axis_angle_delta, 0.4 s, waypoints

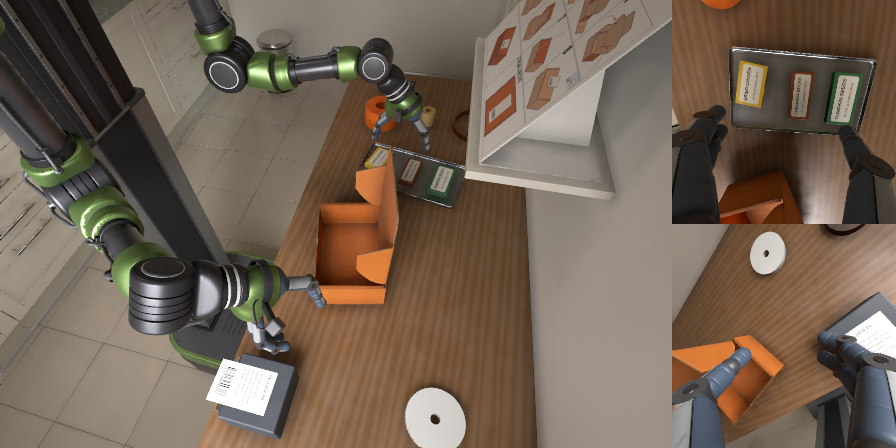R 471 -289 219, 41 10 -90, -52 -79 -32, 73, tips 0 -45 146, 12 44 146, -12 44 146. L 543 286 144, 2 14 -99, 99 -16 0, 125, tips 0 71 147, 12 -71 147, -12 -71 147. Base. Camera 623 -503 812, -20 57 -80, 96 28 -4

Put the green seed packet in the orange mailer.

right position: 0.0 0.0 0.0; gripper: 7.2; thumb: 0.0 0.0 0.0; index: 0.0 -0.1 0.0; middle: 0.0 0.0 0.0
left position: 3.0 0.1 -1.6; gripper: 11.0; thumb: 0.0 -0.7 0.0; index: 0.0 0.6 -0.1; middle: 0.0 0.6 -0.1
base: 0.0 0.0 0.0
